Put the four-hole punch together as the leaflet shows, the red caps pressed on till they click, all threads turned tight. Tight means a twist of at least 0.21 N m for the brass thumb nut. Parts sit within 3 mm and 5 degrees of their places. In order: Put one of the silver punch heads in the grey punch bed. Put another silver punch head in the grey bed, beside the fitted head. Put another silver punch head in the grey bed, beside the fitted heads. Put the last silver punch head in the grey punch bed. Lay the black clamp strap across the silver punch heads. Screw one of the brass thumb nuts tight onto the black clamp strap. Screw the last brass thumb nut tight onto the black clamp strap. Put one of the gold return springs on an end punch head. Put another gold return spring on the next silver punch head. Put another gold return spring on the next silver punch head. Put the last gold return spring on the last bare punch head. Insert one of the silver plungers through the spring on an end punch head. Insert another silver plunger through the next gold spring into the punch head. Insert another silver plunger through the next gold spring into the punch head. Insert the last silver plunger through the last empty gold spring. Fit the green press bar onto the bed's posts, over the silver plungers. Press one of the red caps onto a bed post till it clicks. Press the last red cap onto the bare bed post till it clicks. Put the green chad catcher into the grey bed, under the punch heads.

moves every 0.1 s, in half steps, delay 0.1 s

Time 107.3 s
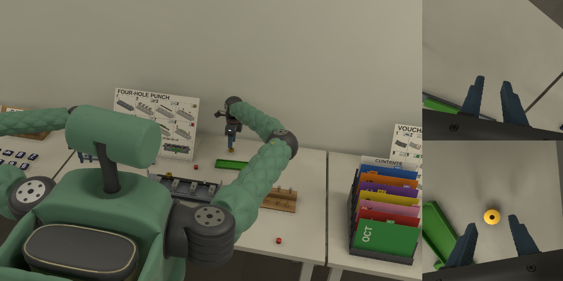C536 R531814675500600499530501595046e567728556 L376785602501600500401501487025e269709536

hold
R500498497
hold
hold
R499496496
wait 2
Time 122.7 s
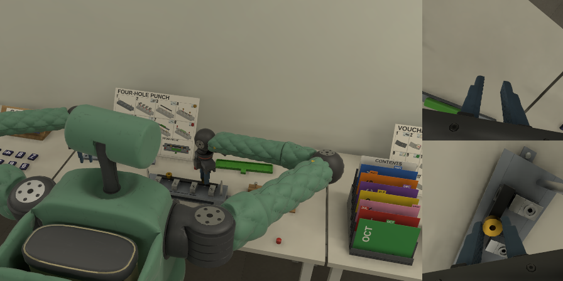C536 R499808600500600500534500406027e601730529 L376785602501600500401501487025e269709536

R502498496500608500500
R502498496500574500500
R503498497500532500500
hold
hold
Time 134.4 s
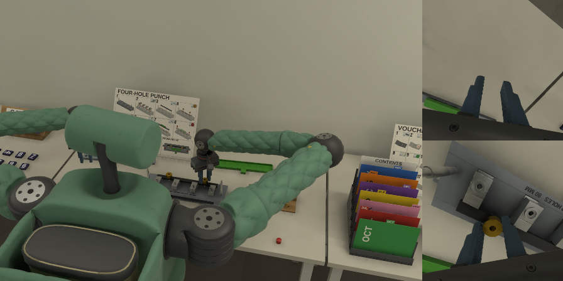C536 R499809600500600500411500454027e599716532 L376785602501600500401501487025e269709536

R502498499500604500500e494514505
R502498499500610500500 Le506500510
R502498499500608500500e492512506
R502498499500606500500 Le508506509
R502498499500608500500e492510506
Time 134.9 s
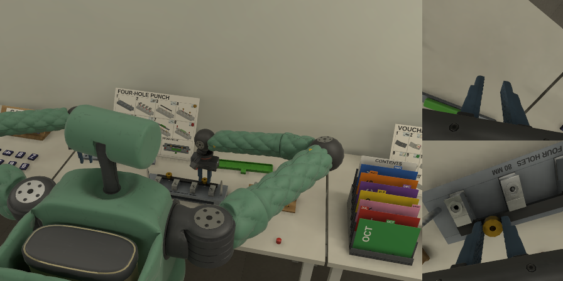C536 R499809600500600500409500541027e599718532 L376785602501600500401501487025e269708536

R503498497500608500500 Le505510509
R503498497500606500500e492510506
R503498497500606500500
R503498497500606500500
R503498497500606500500e492514506
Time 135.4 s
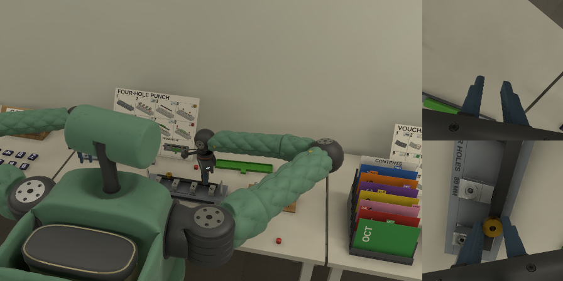C536 R499809600500600500486500599027e600721531 L376785602501600500401501487025e269709536

R503498497500610500500
R503498497500606500500
R502498496500608500500e494512505
R502498496500608500500
R502498496500608500500
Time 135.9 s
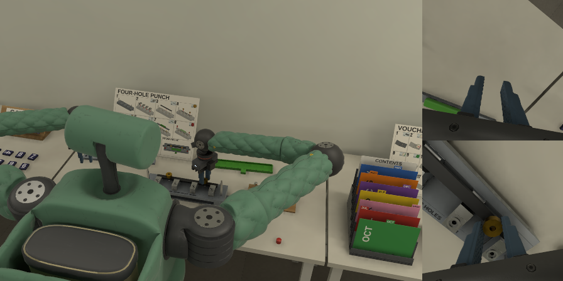C536 R499809601500600500576500565027e600723531 L376785602501600500401501487025e269709536

R502498496500606500500
R502498496500608500500e495514504
R502498496500608500500
R502498496500606500500
R502498496500610500500
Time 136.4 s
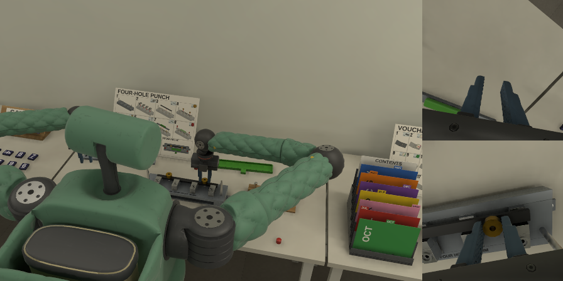C536 R499809601500600500596500472027e601727530 L376785602501600500401501487025e269710536

R502498496500608500500e491520505
R502498496500608500500
R502498496500608500500e491518505
R502498496500606500500
R500498497500608500500e495516504
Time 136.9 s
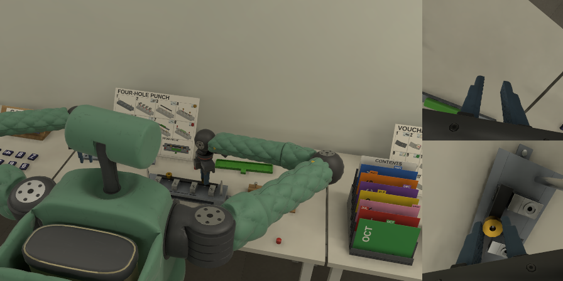C536 R499809601500600500527500404027e601731529 L376785602501600500401501487025e269709536

R500498497500582500500
R500498497500534500500
R500498497500508500500
hold
R500498497500500500510
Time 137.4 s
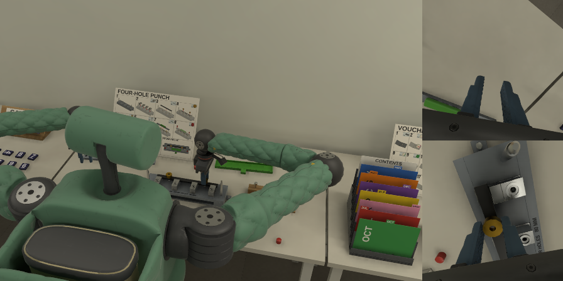C536 R499809600500600500471500404027e601733528 L376785602501600500401501487025e269710536

R500498497500500500507
hold
R503496497500472500500
R503498497500428500500
R502498499500400500500e492490509
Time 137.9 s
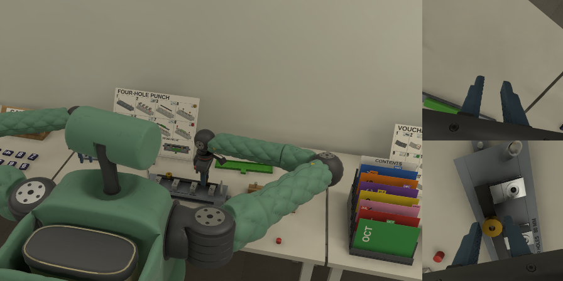C536 R499809600500600500479500402034e601733529 L376785602501600500401501487025e269710536

R500496497500392500500
R502496499500394500500
R500500497500394500500e491492511
R502498499500392500500
R502496499500394500500
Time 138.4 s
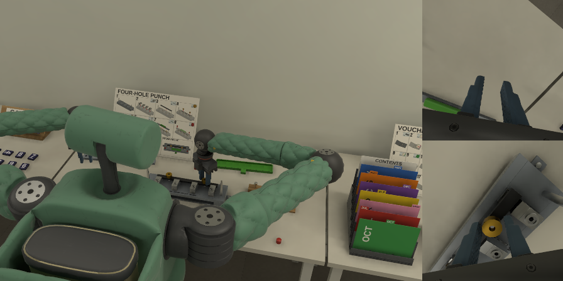C536 R499809600500600500569500427034e601729529 L376785602501600500401501487025e269709536

R500496497500390500500e491490511
R500496497500392500500
R502496499500392500500
R502498496498394501500e492492509
R502498496498392501500
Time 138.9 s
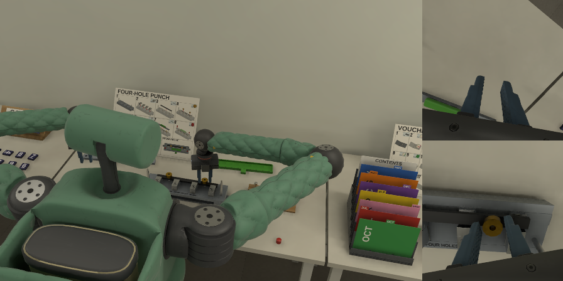C536 R499809600501600500598499519034e600726530 L376785602501600500401501487025e269709536

R502496499500394500500
R502496499501392502500e494490508
R500498497501392502500
R500498497500394500500
R502496499500392500500e489494509
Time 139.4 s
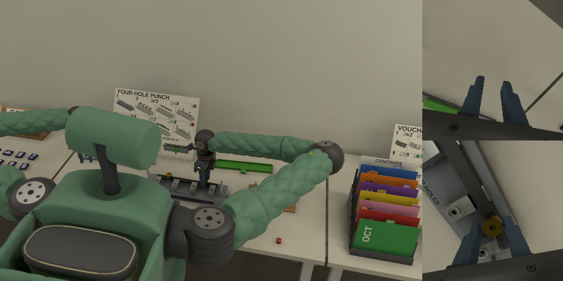C536 R499809600500600500537500593034e600722531 L376785602501600500401501487025e269710536

R502498499500392500500 Le507494512
R503498497500392500500e492490509
R502502496500394500500
R500490500500392500500
R500496497500392500500
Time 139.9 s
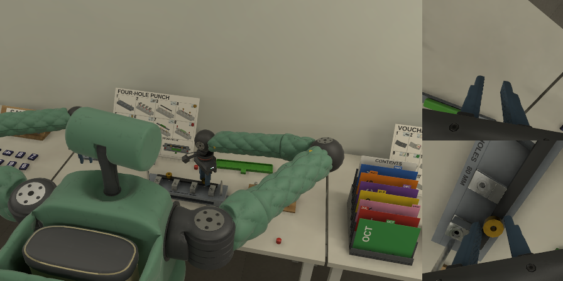C536 R499809600500600500441500581034e600719532 L376785602501600500401501487025e269710536

R502498496500392500500e489494509
R503500497500392500500 Le509494514
R502498499500392500500
R502502496500394500500e491496511
R500492500500408500500
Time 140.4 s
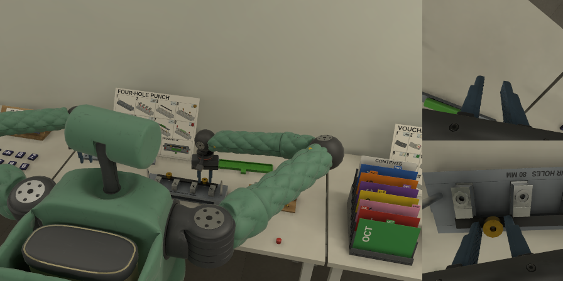C536 R499810600500600500400500493034e599717532 L376785602500600500401500487025e269709536

R502496499500450500500
R500496497500484500500
R502498496
hold
hold
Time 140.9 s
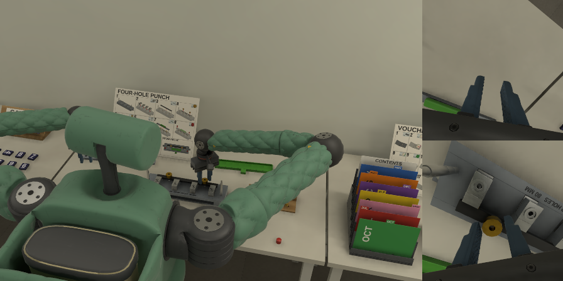C536 R499809600500600500412500453034e599715532 L376785602501600500401501487025e269710536

hold
R502498499
hold
hold
R500498497500500500466
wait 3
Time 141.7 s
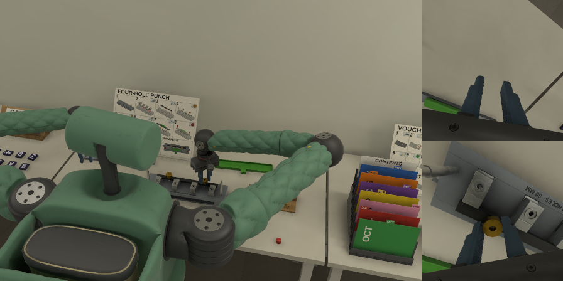C536 R499809600500600500412500453027e599715532 L376785602501600500401501487025e269710536

R500498497500504500500
R500498497500538500500
R502498499500580500500
R502498499500604500500
R502498499500610500500e492516506
R502498499500614500500
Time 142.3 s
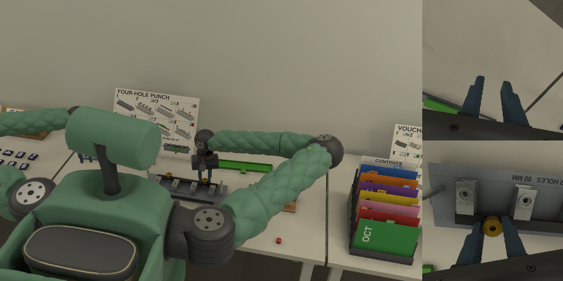C536 R499809600500600500400500500027e599717532 L376785602501600500401501487025e269710536

R502498499500614500500e492514506
R502498499500612500500
R502498499500610500500e494516505
R502498499500610500500
R502498499500610500500e494516505
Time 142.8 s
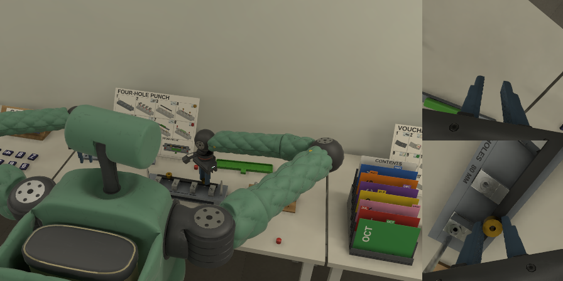C536 R499809600500600500450500587027e600720531 L376785602501600500401501487025e269709536

R502498499500612500500
R503498497500612500500e495514504
R503498497500610500500
R502498496500610500500
R500498497500614500500e494514505
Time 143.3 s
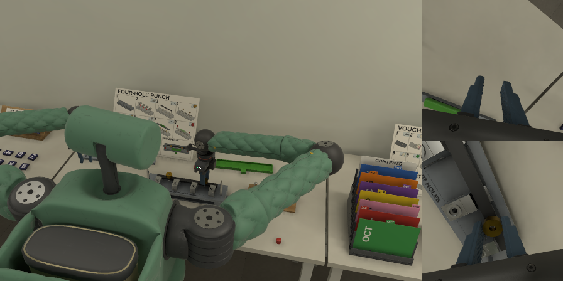C536 R499809601500600500549500587027e600723531 L376785602501600500401501487025e269709536

R500498497500610500500
R500498497500596500500
R502498496500582500500
R502498496500574500500
R502498496500572500500e492510506
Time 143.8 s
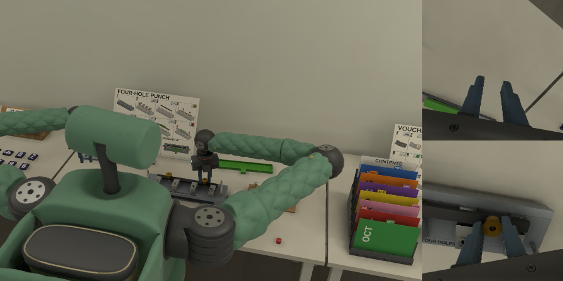C536 R499809601500600500599500511027e601726530 L376785602501600500401501487025e269709536

R502498496500570500500
R500498497500572500500
R500498497500572500500
R500498497500572500500e494510505
R502498496500572500500
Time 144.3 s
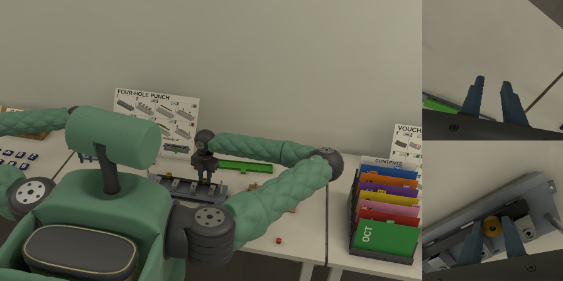C536 R499809601500600500585500447027e601729529 L376785602501600500401501487025e269709536

R502498496500572500500
R502498496500574500500
R500498497500572500500
R500498497500556500500e492510506
R502498499500538500500
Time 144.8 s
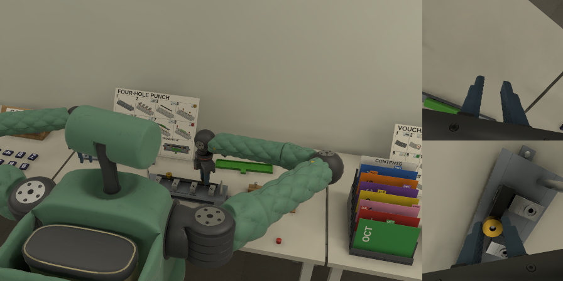C536 R499809600500600500534500406027e601731529 L376785602501600500401501487025e269709536

R503498497500528500500
R503498497500526500500
R502498496500524500500
R500498497500526500500
R500498497500540500500
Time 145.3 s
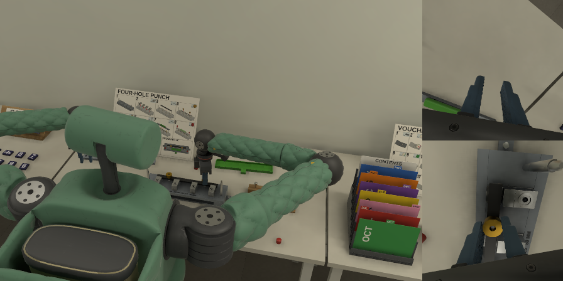C536 R499809600500600500506500400026e601732529 L376785602501600500401501487025e269709536

R503498497500556500500e494508505
R503498497500546500500
R500498497500480500500
hold
hold
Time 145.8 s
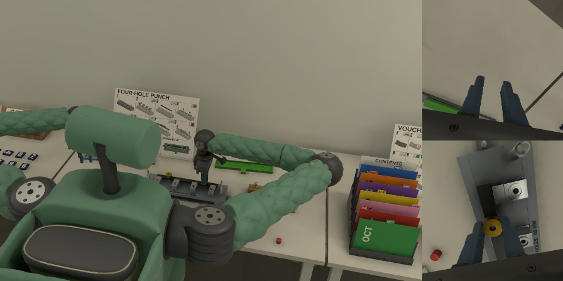C536 R499809600500600500485500401025e601733529 L376785602501600500401501487025e269709536

hold
hold
R500498497500498500510
hold
hold
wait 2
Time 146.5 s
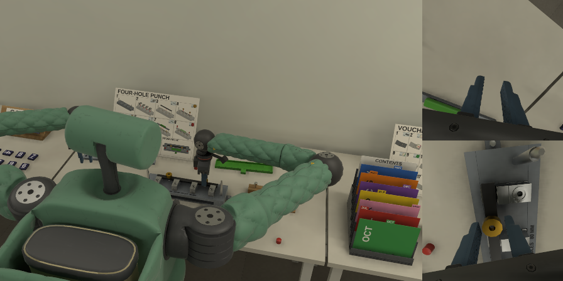C536 R498809600500600500491500400035e601733529 L376785602501600500401501487025e269709536

hold
R506476498
R515458496500498500489
R536452490500494500500
R561460485500490500500
R587472482500476500500
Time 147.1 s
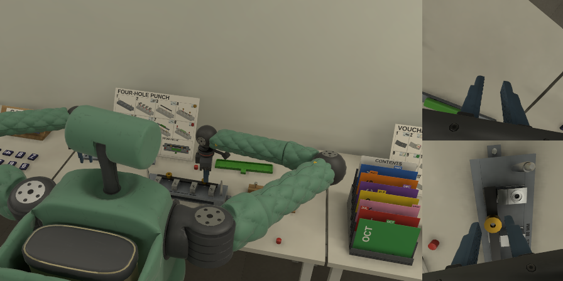C536 R502803600501600500493500400034e604729526 L376785602501600500401501487025e269709536

R604488478500462500500
R616498476500452500500
R616506476500448500500e549492428
R618514476500446500500e548492423
R618516476500444500500e542496426
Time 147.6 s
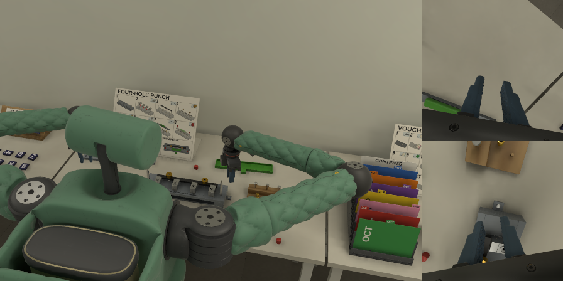C536 R529801594500600500528500404024e618726506 L376785602501600500401501487025e269709536

R613520476500446500500e536498431
R611520477500450500500e530502436
R600522479500458500500e525502443
R583524480500468500500
R552524488500482500500
